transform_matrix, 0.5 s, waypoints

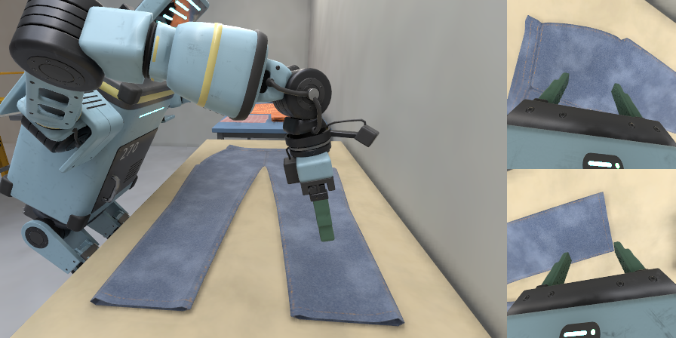R 627 -396 161, 23 -1 -97, -3 -100 0, 80. L 631 358 161, 23 6 -97, 24 -97 -1, 80. Base. Camera 550 -833 405, -9 94 -34, 100 9 -1
right matrix: 0.972 -0.031 0.232 0.627 -0.030 -1.000 -0.006 -0.396 0.232 -0.001 -0.973 0.161; gripper: 0.080
left matrix: 0.944 0.236 0.230 0.631 0.228 -0.972 0.063 0.358 0.239 -0.007 -0.971 0.161; gripper: 0.080
base: 0.000 0.000 0.000

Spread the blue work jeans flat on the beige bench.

right matrix: 0.939 -0.035 0.343 0.720 -0.035 -0.999 -0.007 -0.397 0.343 -0.005 -0.939 0.081; gripper: 0.073
left matrix: 0.878 0.346 0.330 0.690 0.323 -0.938 0.125 0.460 0.353 -0.003 -0.936 0.081; gripper: 0.073
